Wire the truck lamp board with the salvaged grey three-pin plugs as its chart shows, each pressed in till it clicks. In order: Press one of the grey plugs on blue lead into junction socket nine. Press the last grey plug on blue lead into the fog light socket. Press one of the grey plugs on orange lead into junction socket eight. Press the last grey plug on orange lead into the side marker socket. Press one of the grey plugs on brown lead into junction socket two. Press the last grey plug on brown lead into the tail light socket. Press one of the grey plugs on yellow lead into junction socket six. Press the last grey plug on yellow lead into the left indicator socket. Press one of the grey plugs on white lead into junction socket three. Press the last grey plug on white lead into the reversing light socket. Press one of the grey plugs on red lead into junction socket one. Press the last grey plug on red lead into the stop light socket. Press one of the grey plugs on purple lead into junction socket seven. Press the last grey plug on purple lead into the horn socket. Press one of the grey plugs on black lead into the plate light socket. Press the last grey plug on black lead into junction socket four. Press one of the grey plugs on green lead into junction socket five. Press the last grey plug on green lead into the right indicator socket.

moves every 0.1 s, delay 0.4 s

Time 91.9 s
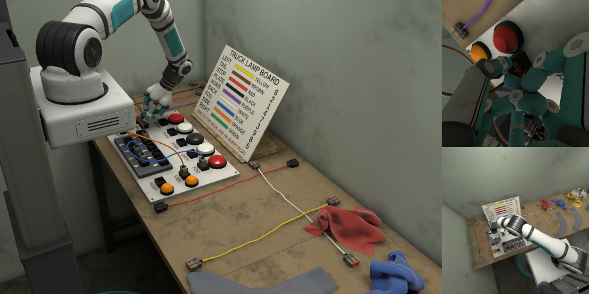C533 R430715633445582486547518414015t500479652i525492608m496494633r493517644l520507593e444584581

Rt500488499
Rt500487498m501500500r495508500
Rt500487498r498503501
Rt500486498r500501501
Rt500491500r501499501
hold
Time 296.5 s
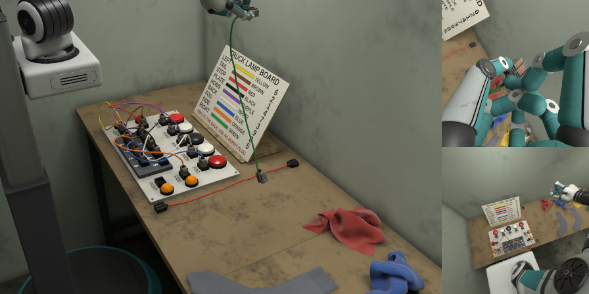C533 R514583527563558553569491428015t500480651i525490608m495494633r494518645l520506593e397510549

R486506485501500499500
R489504488
R492503492
R495502496
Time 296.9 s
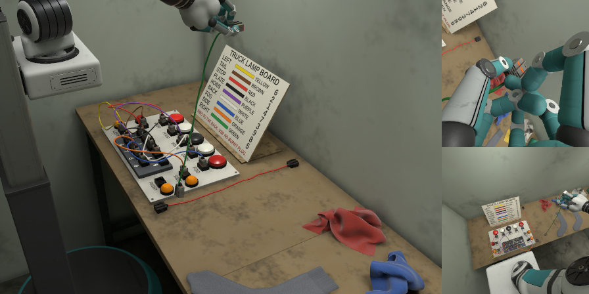C533 R505588515563556555569492429015t500480651i525490608m495494633r494518645l520506593e398511545

hold
hold
hold
hold
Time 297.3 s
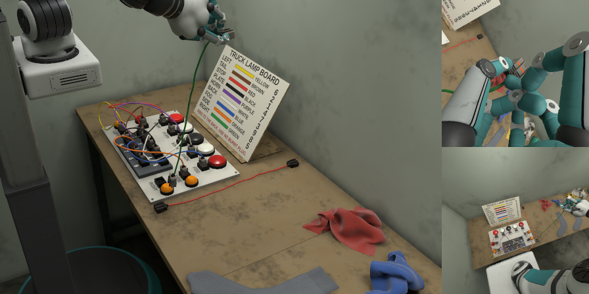C533 R500590509563554555569492428015t500480651i525490608m495494633r494518645l520506593e398511542

hold
R499500502
hold
hold
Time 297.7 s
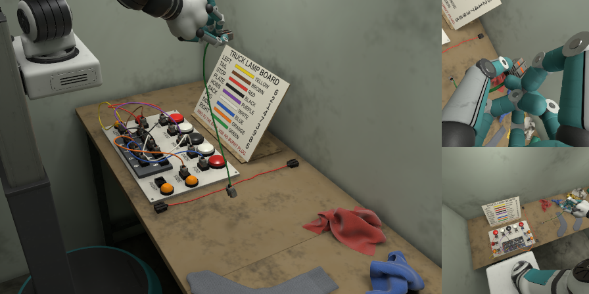C533 R499590509563555555569492428015t500480651i525490608m495494633r494518645l520506593e398511542

hold
hold
hold
hold
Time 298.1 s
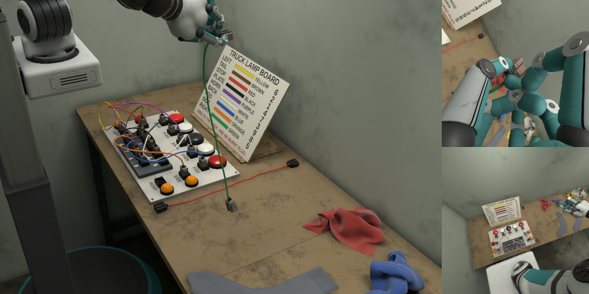C533 R499590509563555555569492428015t500480651i525490608m495494633r494518645l520506593e398511542

hold
hold
hold
hold
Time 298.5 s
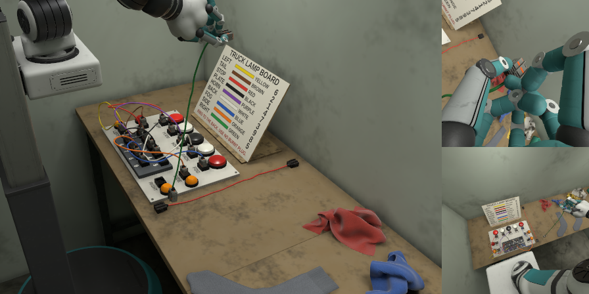C533 R499590509563555555569492428015t500480651i525490608m495494633r494518645l520506593e398511542

hold
hold
hold
hold
